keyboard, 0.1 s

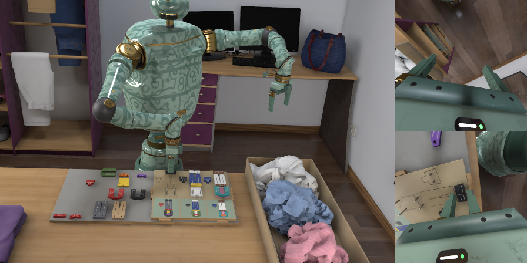R -57 996 1694, -1 100 -1, -5 1 100, 26. L 422 803 1985, 0 100 0, 71 0 71, 110. Base. Camera 1042, 2 43 90, 100 -6 0

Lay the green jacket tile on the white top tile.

R> a16 r9 s4
